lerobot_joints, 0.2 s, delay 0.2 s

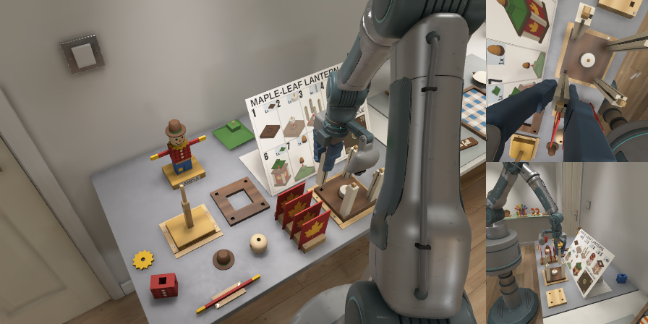R joints 41 37 111 0 32 -124, 419 -333 144, 0 0 -100, -99 12 -1, 19. Torso joints 262. Base. Camera 39 240 852, 54 -41 -73, -61 -79 -1
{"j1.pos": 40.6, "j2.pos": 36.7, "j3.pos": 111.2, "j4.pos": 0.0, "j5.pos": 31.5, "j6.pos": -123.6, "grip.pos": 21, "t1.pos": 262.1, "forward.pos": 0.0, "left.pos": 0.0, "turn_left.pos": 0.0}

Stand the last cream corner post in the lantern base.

{"j1.pos": 41.1, "j2.pos": 37.8, "j3.pos": 110.5, "j4.pos": 0.1, "j5.pos": 31.2, "j6.pos": -124.6, "grip.pos": 10, "t1.pos": 262.1, "forward.pos": 0.1, "left.pos": 0.2, "turn_left.pos": 0.0}
